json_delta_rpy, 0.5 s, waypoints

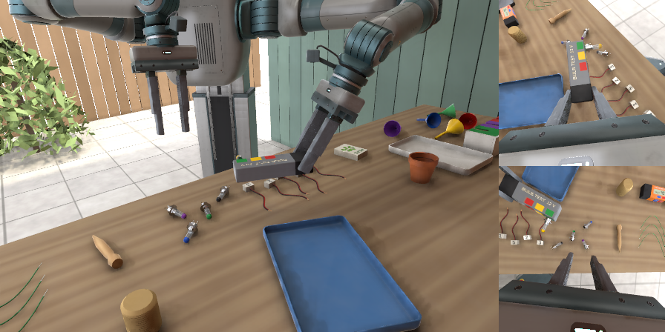R 591 134 193, 21 8 -97, 68 -73 9, 44. L 565 405 118, 20 -46 -87, -91 -40 0, 48. Camera 1232 487 416, -87 -26 -41, -26 96 -6

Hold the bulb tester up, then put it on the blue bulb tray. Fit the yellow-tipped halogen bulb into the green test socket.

{"right": {"position": {"x": -2.8, "y": -61.5, "z": 1.2}, "rotation": {"roll": -0.5, "pitch": 0.6, "yaw": 0.0}}, "left": {"position": {"x": 7.9, "y": 1.9, "z": -3.3}, "rotation": {"roll": 0.0, "pitch": 0.2, "yaw": -25.3}, "grip": 0.29}}
